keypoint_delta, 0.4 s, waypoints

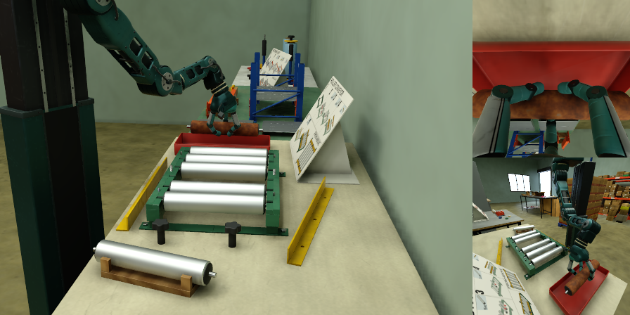R -38 473 1697, 1 96 29, -83 -15 54, 43, tips 0 -22 149, 18 11 148, -40 23 154. Base. Camera 551, 0 32 95, 100 -1 0

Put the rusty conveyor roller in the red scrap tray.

R498540500487498508513502492t500502499i494496497m529483490 B500500500
